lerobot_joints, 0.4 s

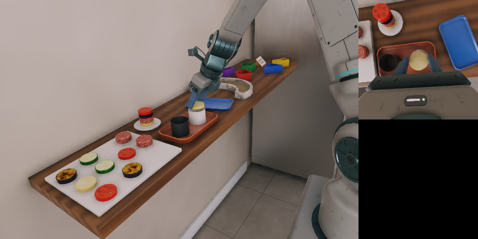R joints 46 28 13 109 26 20 127, 560 -286 82, 49 -4 -87, -10 -100 -1, 51. Torso joints 532. Camera 115 419 414, 54 -73 -43, -83 -56 -10
{"j1.pos": 45.5, "j2.pos": 27.9, "j3.pos": 12.8, "j4.pos": 108.7, "j5.pos": 26.0, "j6.pos": 20.1, "j7.pos": 127.4, "grip.pos": 46, "t1.pos": 532.3}

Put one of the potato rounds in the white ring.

{"j1.pos": 45.7, "j2.pos": 29.7, "j3.pos": 13.0, "j4.pos": 108.0, "j5.pos": 26.3, "j6.pos": 19.0, "j7.pos": 126.6, "grip.pos": 60, "t1.pos": 532.4}
